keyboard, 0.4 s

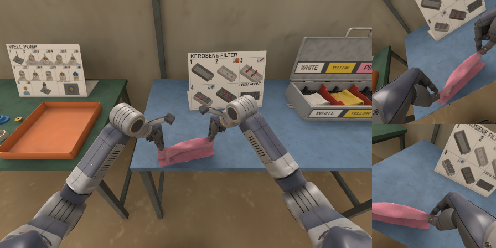R 102 524 443, -21 96 -17, -1 18 98, 0, tips 15 38 125, 17 52 126, 6 45 63, -10 43 56, -22 42 51. L -94 513 389, 21 96 -17, 0 -18 -98, 0, tips 14 -38 125, 16 -52 126, 6 -45 63, -10 -43 56, -22 -42 51. Base. Head 0 45. Camera 615, 0 71 70, 100 0 0

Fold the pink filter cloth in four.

R> f19 w18 L> f23 w20
